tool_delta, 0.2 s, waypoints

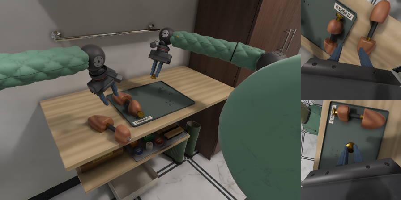R 39 397 914, -28 88 -39, -85 -4 52, 17. L -150 406 667, 19 94 29, -59 34 -73, 50. Base. Camera 546, 2 52 85, 100 -4 0

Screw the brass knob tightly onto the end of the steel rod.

R538482490497534498494 L522460480534498503500 B500500500
